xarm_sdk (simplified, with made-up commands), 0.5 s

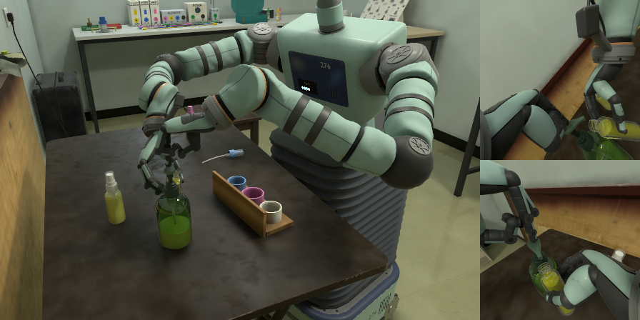R 635 40 842, -19 70 -69, 97 2 -24, 25, tips 11 19 104, 18 56 106, 3 57 106. L 657 83 914, 29 -17 -94, -82 47 -34, 0, tips 18 -37 68, 14 -41 105, 5 -37 63. Base. Camera 971 663 1235, -57 -69 -44, -77 64 -1
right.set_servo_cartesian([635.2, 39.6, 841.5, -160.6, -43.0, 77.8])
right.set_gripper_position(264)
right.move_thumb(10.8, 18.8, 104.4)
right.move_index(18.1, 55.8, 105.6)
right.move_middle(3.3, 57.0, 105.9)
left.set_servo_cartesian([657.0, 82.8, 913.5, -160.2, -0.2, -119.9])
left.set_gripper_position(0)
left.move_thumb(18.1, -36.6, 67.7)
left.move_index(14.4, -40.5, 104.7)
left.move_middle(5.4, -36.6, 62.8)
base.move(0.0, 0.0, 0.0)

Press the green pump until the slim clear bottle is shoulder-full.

right.set_servo_cartesian([636.2, 39.8, 843.1, -160.7, -43.0, 77.9])
right.set_gripper_position(109)
right.move_thumb(14.4, 48.7, 93.5)
right.move_index(16.9, 36.1, 98.5)
right.move_middle(3.9, 45.5, 101.6)
left.set_servo_cartesian([659.4, 82.7, 894.8, -160.2, -0.2, -120.0])
left.move_thumb(18.5, -37.4, 67.9)
left.move_index(14.3, -40.7, 105.2)
left.move_middle(5.3, -36.4, 63.3)
